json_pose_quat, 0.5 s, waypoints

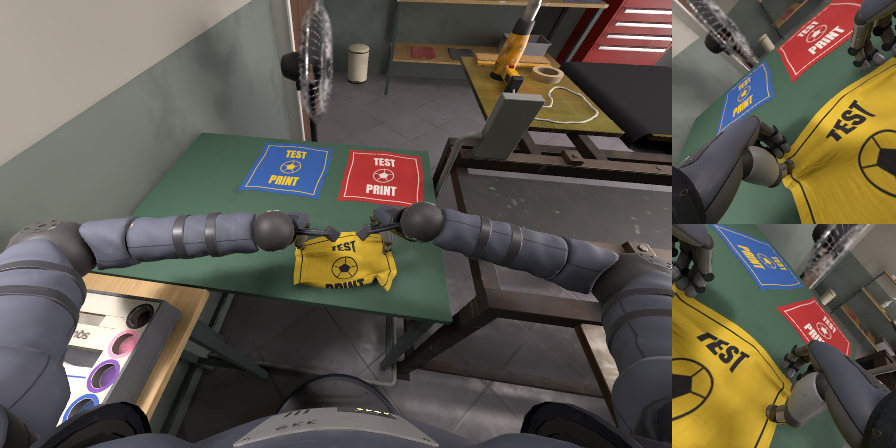R 501 -118 15, 1 0 -100, 98 21 1, 53, tips 15 8 124, 21 82 125, 4 71 126, -13 55 122, -28 56 109. L 484 88 14, 0 0 -100, -100 6 0, 10, tips 16 -39 123, 20 -65 124, 4 -62 125, -13 -61 122, -28 -63 109. Base. Head 0 52. Camera 123 0 558, 62 0 -79, 0 -100 0
{"right": {"position": [0.501, -0.118, 0.015], "rotation": [0.004, 0.627, 0.779, 0.001], "gripper": 0.053, "thumb": [0.015, 0.008, 0.124], "index": [0.021, 0.082, 0.125], "middle": [0.004, 0.071, 0.126], "ring": [-0.013, 0.055, 0.122], "little": [-0.028, 0.056, 0.109]}, "left": {"position": [0.484, 0.088, 0.014], "rotation": [0.001, 0.685, -0.729, 0.000], "gripper": 0.010, "thumb": [0.016, -0.039, 0.123], "index": [0.020, -0.065, 0.124], "middle": [0.004, -0.062, 0.125], "ring": [-0.013, -0.061, 0.122], "little": [-0.028, -0.063, 0.109]}, "base": [0.000, 0.000, 0.000], "head": [0.000, 0.907]}

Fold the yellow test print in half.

{"right": {"position": [0.502, -0.118, 0.014], "gripper": 0.000, "thumb": [0.018, 0.055, 0.113], "index": [0.020, 0.053, 0.120], "middle": [0.004, 0.051, 0.121], "ring": [-0.013, 0.061, 0.122], "little": [-0.028, 0.063, 0.109]}, "left": {"position": [0.486, 0.087, 0.013], "thumb": [0.015, -0.043, 0.124], "index": [0.021, -0.070, 0.126], "middle": [0.004, -0.063, 0.125], "ring": [-0.013, -0.050, 0.122], "little": [-0.027, -0.052, 0.110]}, "base": [0.000, 0.000, -0.001], "head": [-0.003, 0.907]}
